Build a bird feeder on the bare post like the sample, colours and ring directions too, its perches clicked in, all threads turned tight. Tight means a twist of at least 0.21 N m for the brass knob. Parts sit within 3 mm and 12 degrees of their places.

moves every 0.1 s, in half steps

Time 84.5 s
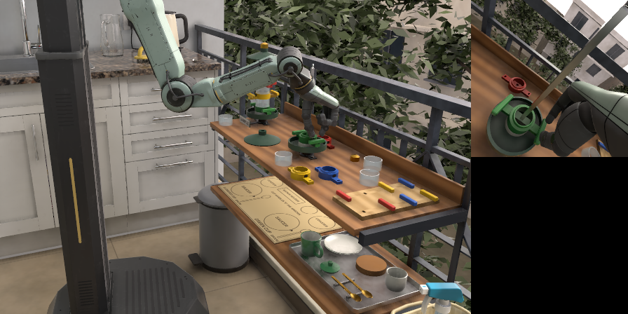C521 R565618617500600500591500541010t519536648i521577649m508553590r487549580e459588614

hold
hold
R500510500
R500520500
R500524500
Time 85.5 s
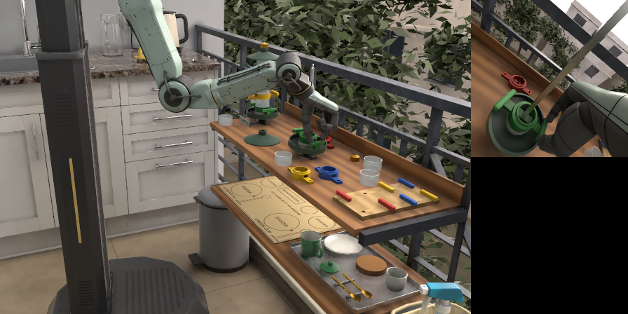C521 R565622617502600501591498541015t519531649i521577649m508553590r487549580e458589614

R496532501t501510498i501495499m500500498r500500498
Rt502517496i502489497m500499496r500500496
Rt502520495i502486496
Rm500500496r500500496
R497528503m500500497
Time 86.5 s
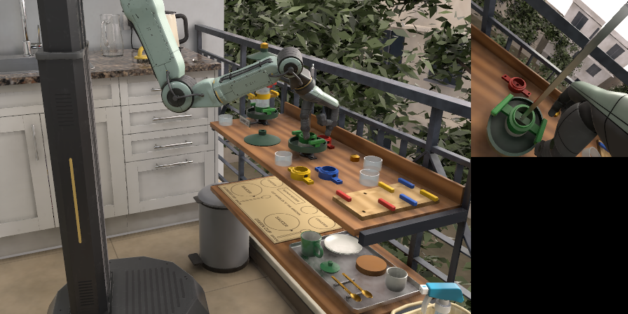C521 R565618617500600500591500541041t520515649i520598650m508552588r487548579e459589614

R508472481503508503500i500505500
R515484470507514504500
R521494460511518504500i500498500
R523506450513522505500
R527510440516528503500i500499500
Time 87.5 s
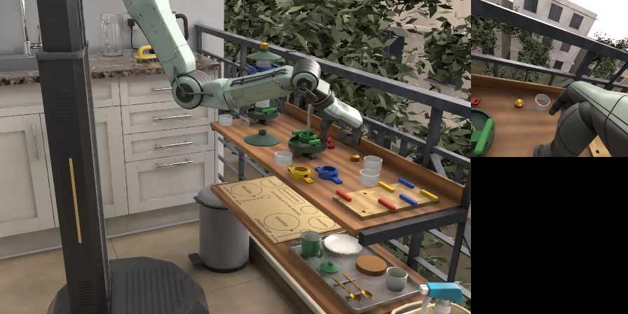C521 R578619589501596530600500496044t519513649i519599650m507552590r487549580e469582602

R528514435519530498500
R528514436517532497500
R528514436517532496500
R526518438516530493500
R525516440514528493500
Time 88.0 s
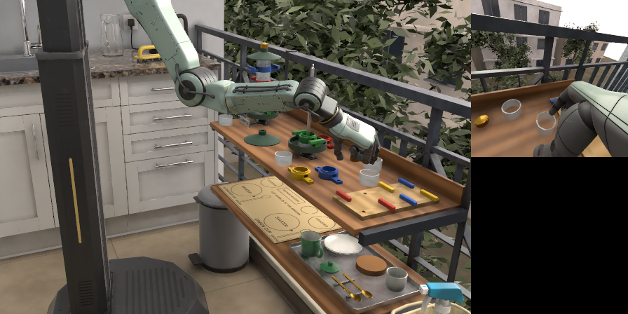C521 R587623572514589544595500468044t519513649i519599650m507552590r487549580e473579594

R521514449513524495500
R517512459511522494500
R515510470507516495500
R509506479503510497500
R504502491501506496500
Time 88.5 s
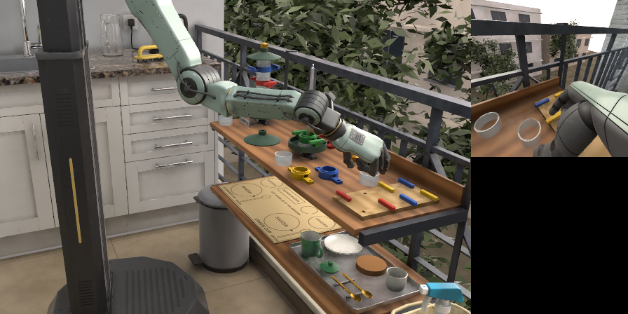C521 R591625563525584548589500454044t519513649i519599650m507552590r487549580e475576590

hold
R500500502500500500500
hold
R502500502
R507504514
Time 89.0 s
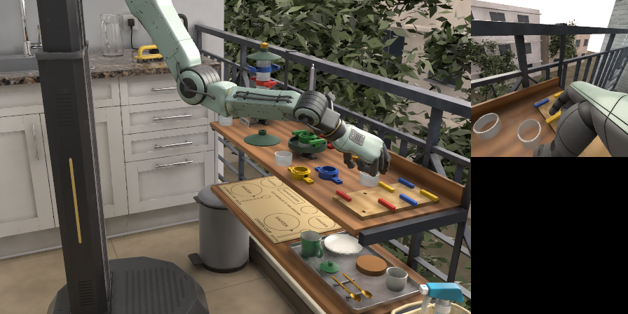C521 R592626563525584548589500454044t519513649i519599650m507552590r487549580e475576590

R515508526
R519512535
R520512539
R516514532
R510518521
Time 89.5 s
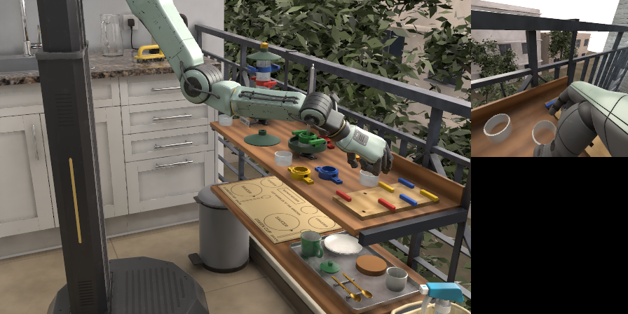C521 R596629572525584548589500454044t519513649i519599650m507552590r487549580e477576594

R504526509
R502530502
R500528500
R498520500
R498510500
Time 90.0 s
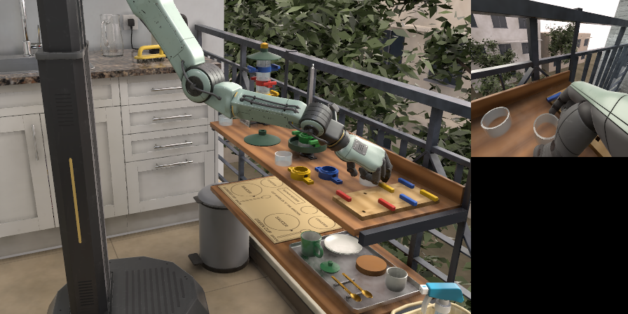C521 R597636573525584548589500454044t519513649i519599650m507552590r487549580e478575594

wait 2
Rt500502500i500498500
Rt500505500i500495500
Rt500505500
Rt500505500i500495500
Rt500504500i500495500
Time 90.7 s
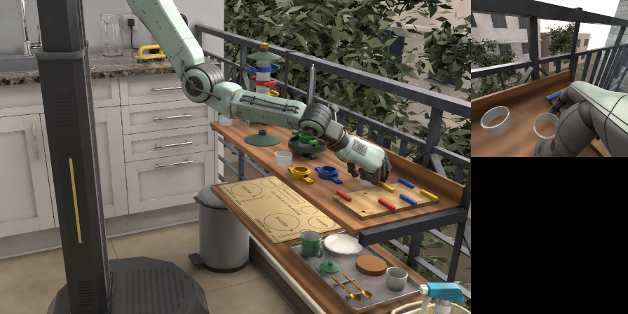C521 R596636573525584548589500454037t519518649i520594650m507552590r487549580e478576594

Rt500504500i500495500
Rt500504500i500495500
Rt500499500i500499500
Rt501506499i501493499m500500499r500500499
Rt501513498i501487498m501500496r500500496
Rt501518497i502482497
Rm500500496r500500496
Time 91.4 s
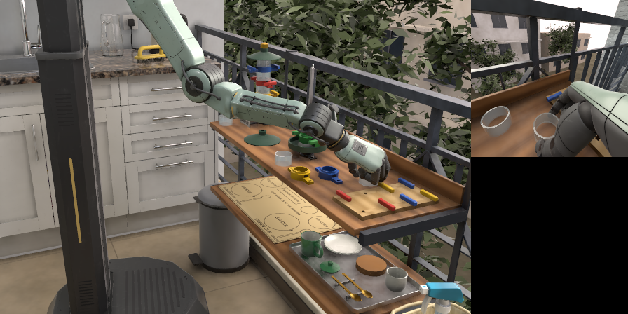C521 R596636573525584548589500454031t519521648i520589650m508552586r487549577e478576594

Rt501519497i502482497m500500496r500500497
Rm500500496r500500497
Rm500500496r500500497
R500496500m500500496r500501497
R500480500
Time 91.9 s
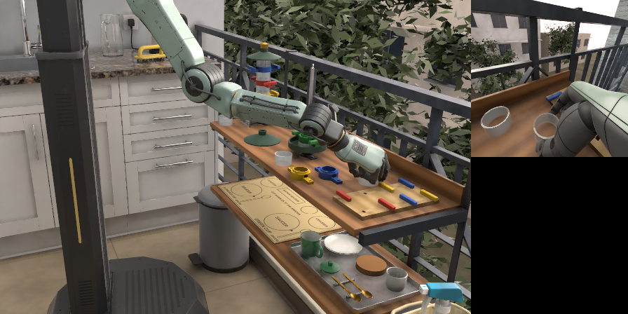C521 R596636573525584548589500454030t519522648i519589650m508552580r487549572e478576594

R500464502m500500497r500501497
R494450509
R488440520500498500500m500501498r500501497
R479430532500494500500
R472422543500492500500
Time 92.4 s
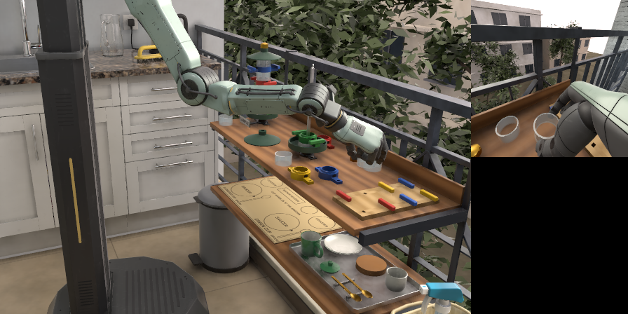C521 R594621577525584548589499455031t519522648i519589650m508553577r487551568e473579597

R469420549500492500500
R469418551502492500500
R467416550502492502500
R467414550502490502500
R469414551502490500500
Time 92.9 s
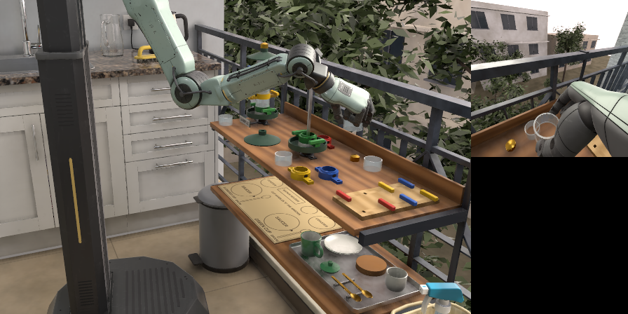C521 R584598590521584550592500461031t519522648i519589650m508553576r487551567e469583602

R469414549502490500500
R469414551502490500500
R468416552502490502500
R466418554502490502500
R465420556500490500500
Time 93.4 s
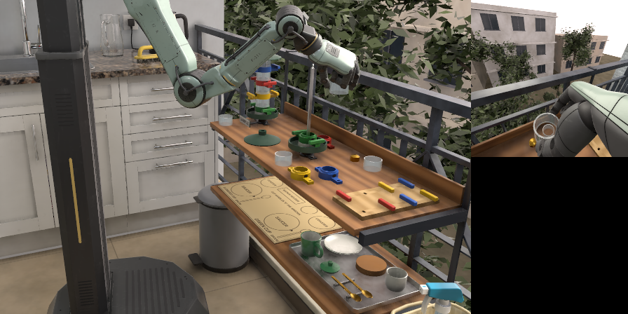C521 R575575604518584551595500468031t519522648i519589650m508553576r487551567e471582604

R461424559500490500500
R460430563502490502500
R460440563502490502500
R462452561502490500500
R466468552502492500500
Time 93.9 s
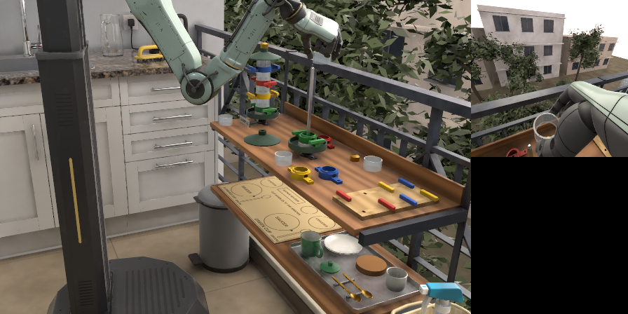C521 R564558621514584552597499475031t519522648i519589650m508553576r487551567e475580607

R472486543
R483506529502496502500
R493524515
R497544505500498500500
R500562502
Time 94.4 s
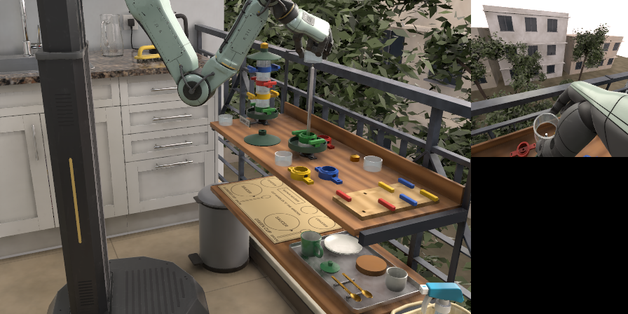C521 R559561628512584553597500478031t519522648i519589650m508553576r487551567e470583611

R500576500
R500584500
R500588500
R500588500
R498588500
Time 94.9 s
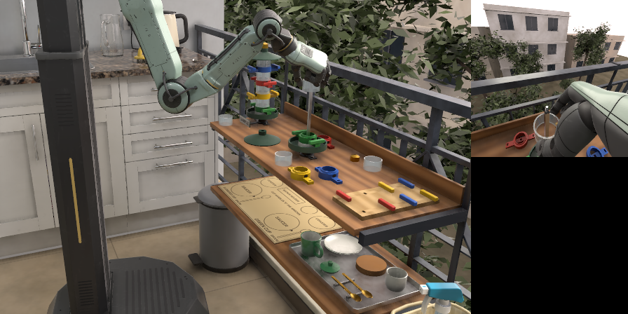C521 R560584628512584553598500478031t519522648i519589650m508553576r487551567e455590614

R498588500
R500588500
R500586500
R500578500
R500568500
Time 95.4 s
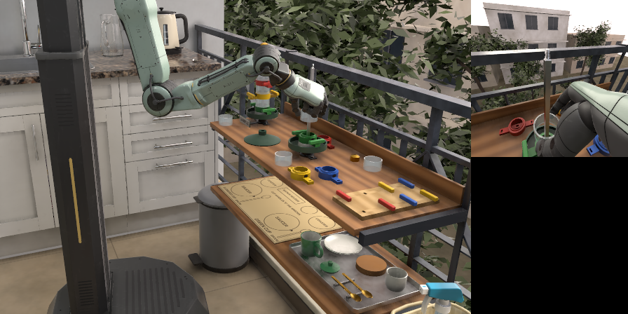C521 R559608628512584553598500478031t519522648i519589650m508553576r487551567e444593616

R500552500
R498536500
R500518500
R500504500
hold
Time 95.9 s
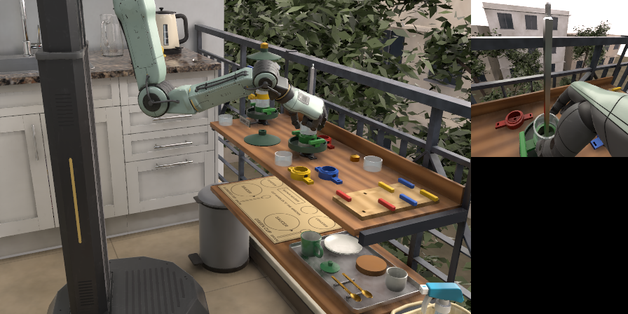C521 R559616628512584553598500478031t519522648i519589650m508553576r487551567e441593617

hold
R500502502
R500506502
R500510500
R500510500
R500508500
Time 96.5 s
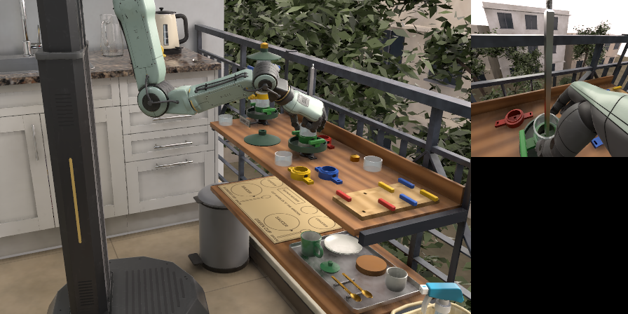C521 R559618628512584553598500478031t519522648i519589650m508553576r487551567e440593617

R500508500
hold
R500502500
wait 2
Rt500509499i501491499
Rt500499500i500499500
Ri500501500
hold
Rt500500499i500501500
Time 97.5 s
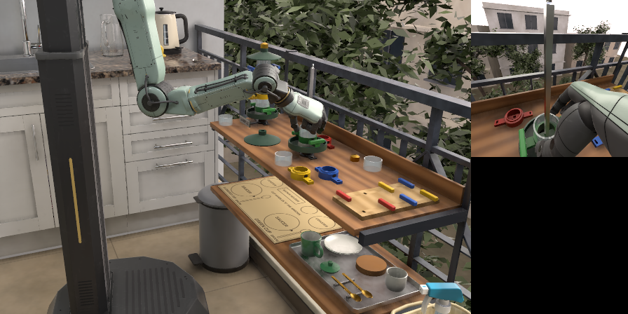C521 R559619628512584553598500478034t519520649i519591650m508553576r487551567e440593617

Rt500499500i500501500
Rt500495500i500505500m500500501r500500501
Rt500494501i500507500m500499506r500498506
Rt500496500i500505500m500498509r500499506
Rt500499500m500499509r500499507
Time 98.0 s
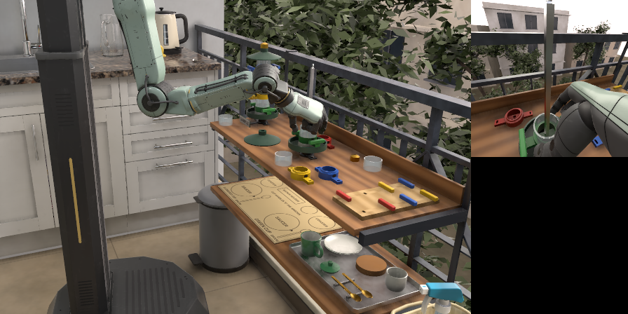C521 R559619628512584553598500478041t519514649i519597650m508552582r487549572e440593617

Rm500500507r500499506
Rm500501504r500499505
Rr500500503
Rr500500502
Rm500500501
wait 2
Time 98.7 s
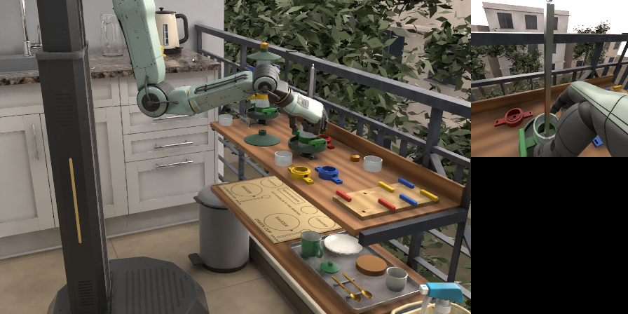C521 R559619628512584553598500478041t519515649i519598650m508552590r487548580e440593617

R497494483500492500500t500498500i500502500
R495490464500484500500
R495488446500478500500
R496490434500472500500
R494494423500466500500
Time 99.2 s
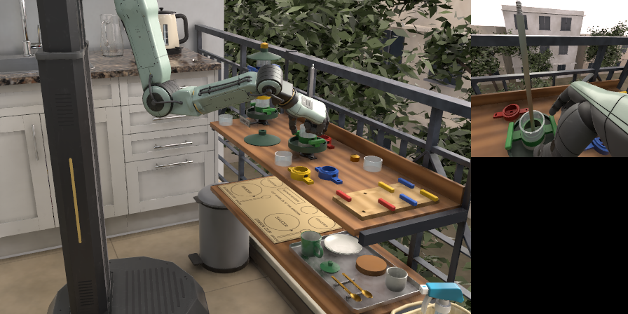C521 R558617617504584554600500494044t519513649i519599650m508552590r487548580e447592612

R493500417500462500500
R492508412500462502500
R492514414500462502500
R491520416500462500500
R491522420500464500500
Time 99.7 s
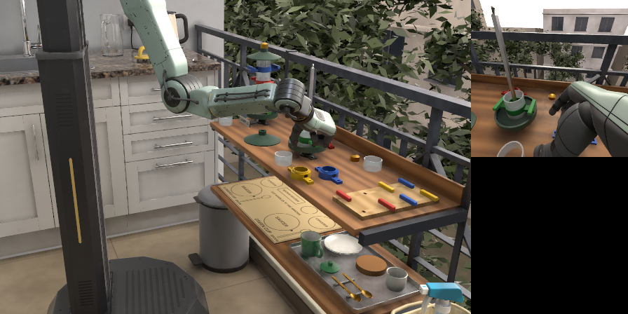C521 R555620594484584553595499530044t519513649i519599650m508552590r487548580e464583596

R491520427498468502500
R492520433498470502500
R493518439498472500500
R493516445498474500500
R494514450498478502500
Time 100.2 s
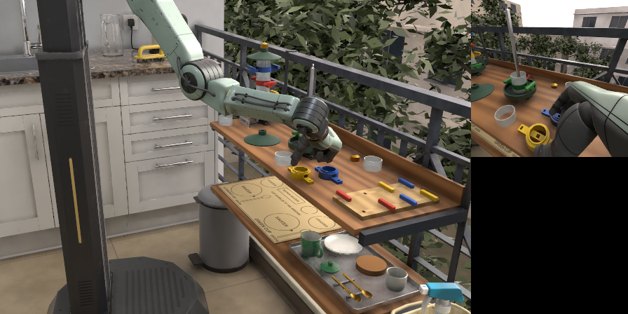C521 R552625575470584546583499556044t519513649i519599650m508552590r487548580e479569579

R496510462498484502500
R498508473498488500500
R497504485498492500500
R499500496
hold
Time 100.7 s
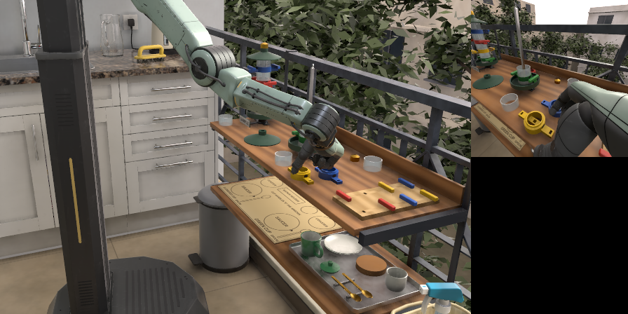C521 R551627568465584542577500564044t519513649i519599650m508552590r487548580e485559573

hold
R498504518
R497508534
R494512546
R495512552
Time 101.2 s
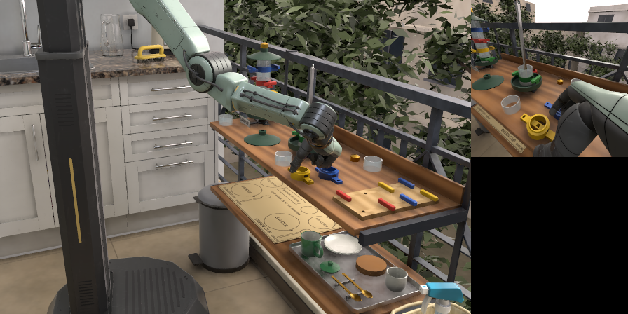C521 R551629575465584542577500564044t519513649i519599650m508552590r487548580e482565578

R494514546
R498516530
R499524516
R499532506
R500530500
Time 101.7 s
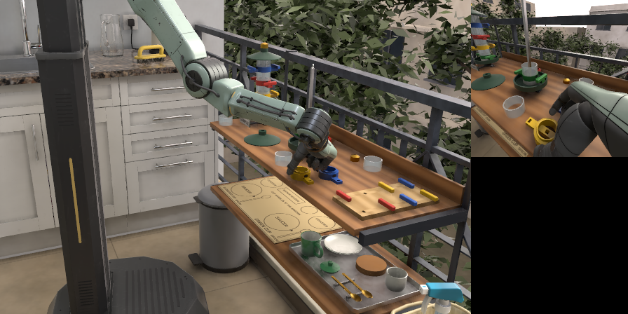C521 R550635582465584542577500564044t519513649i519599650m508552590r487548580e480569582

R500522498
hold
R500502500
R500500500
hold
Rt500502500i500499500
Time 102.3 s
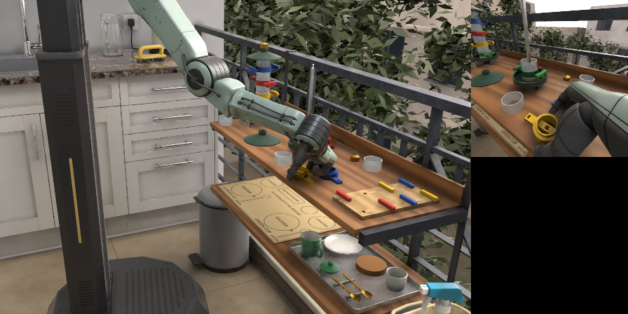C521 R550638582465584542577500564044t519513649i519599650m508552590r487548580e481568582

Rt500506500i500496500
hold
Rt500505500i500495500
Rt500504500i500495500
Rt500504500i500495500
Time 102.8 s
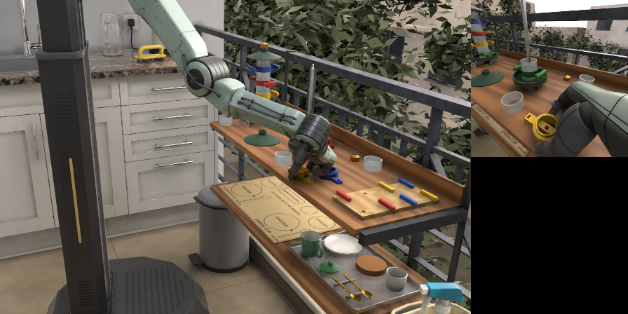C521 R550638582465584542577500564034t519520649i519593650m508552590r487548580e481568582

Ri500494500
hold
Rt501510498i502489498m500500497r500501497
Rt502518497i503483497m500499496r500500496
Rt502519497i503482497
Rt501521497i502481497m500500496r500500497
Rm500500496r500500497
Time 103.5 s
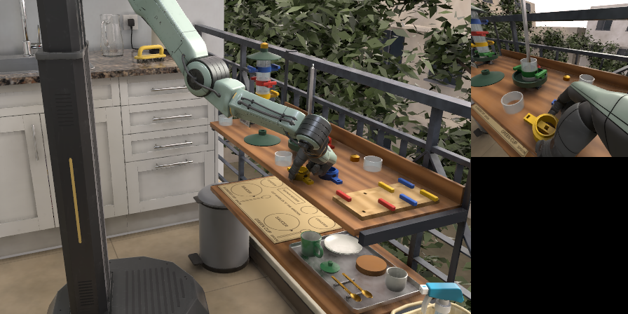C521 R550638582465584542577500564031t519521649i520590650m508552585r487548575e481568582

Ri502480496m500500496r500500497
Rm500500496r500501497
R500496500m500500496r500501497
R500480500
R500462502500502500500m500501497r500501497
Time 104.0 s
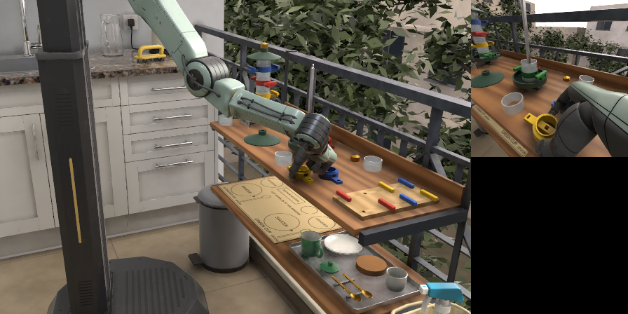C521 R550636582465584542577500564031t519521649i520591650m508552579r487550571e480569582

R502448509500508500500
R503440515500514500500
R502440521502522500500t502520496m500501498r500501498
R503440525502528500500
R502438527502530500500
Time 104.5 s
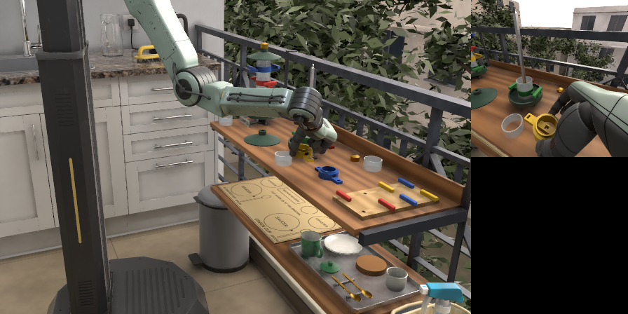C521 R551620586473584547586500550032t519522649i520591650m508554576r487551567e471578589

R502434529502532500500
R502430531502534500500
R503428531502536500500
R504426529502538500500
R504424529502538500500
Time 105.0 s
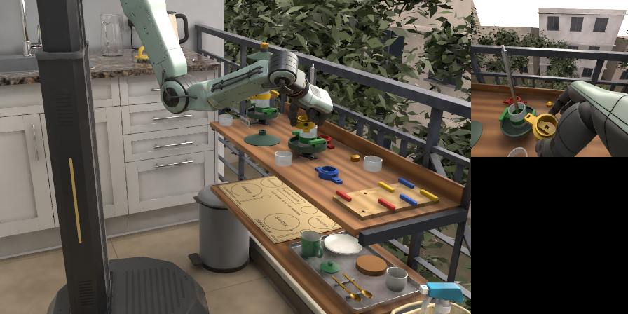C521 R552600595490584553598500519032t519522649i520591650m508554575r487551567e461585597

R502424529502536500500
R502426529500536500500
R504426529500536500500
R505426532502536500500
R505432536502538500500
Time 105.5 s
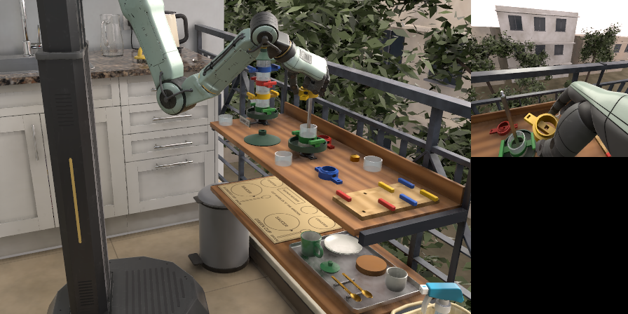C521 R554580603509584553599500483032t519522649i520591650m508554575r487551567e458587603

R504436538500538500500
R504440540500536500500
R505444544500536500500
R506450546500536500500
R506458548502536500500
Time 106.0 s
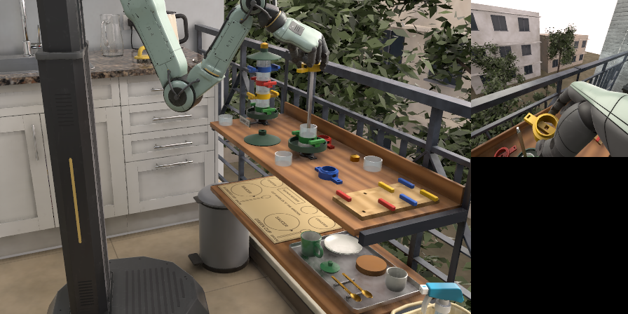C521 R556563614528584546586500449032t519522649i520591650m508554575r487551567e462587611

R508466551502534500500
R508476551500532500500
R506486546498528500500
R504496538500524500500
R502506527500518500500
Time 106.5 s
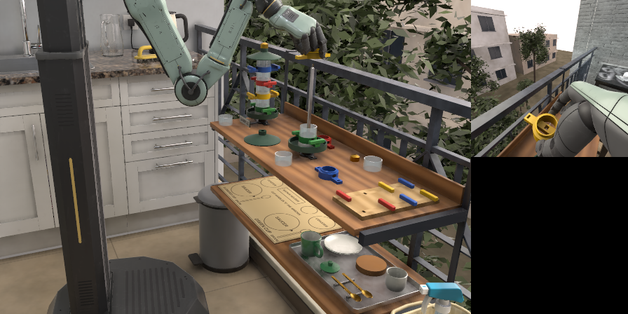C521 R558558626541584537567500426032t519522649i520591650m508554575r487551567e467585623

R503518515
R503522507500502500500
R500514500
hold
hold
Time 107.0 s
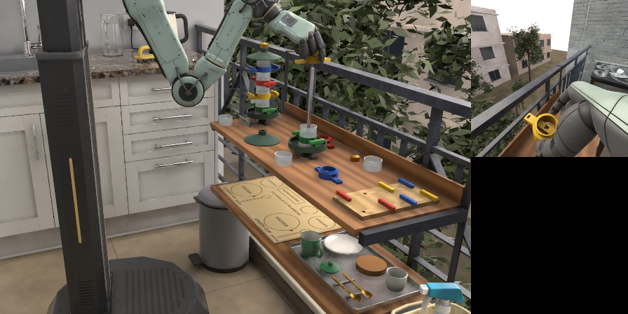C521 R558561628542584535564500423032t519522649i520591650m508554575r487551567e464587624

R500502500500502500500
R500506498
R500508498
R500508500
R500510500
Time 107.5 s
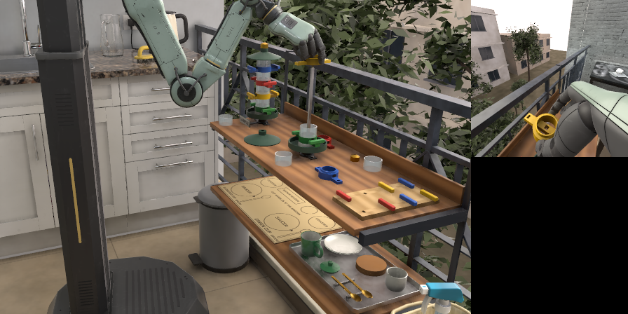C521 R559563628542584535564500423032t519522649i520591650m508554575r487551567e462587624

R500510500
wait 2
R500500500
hold
R500502500
R500508500
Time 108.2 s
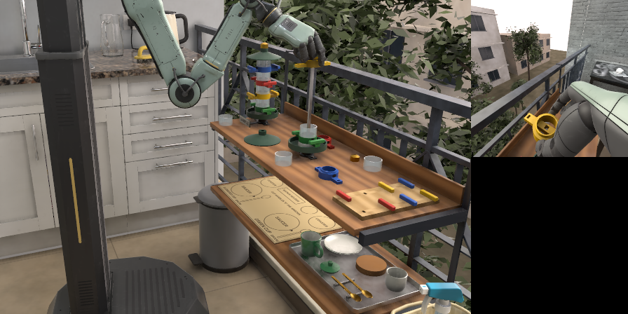C521 R559564628542584535564500423032t519522649i520591650m508554575r487551567e461588624

R500516500
R500520500
R498526500
R498538500
R500550500
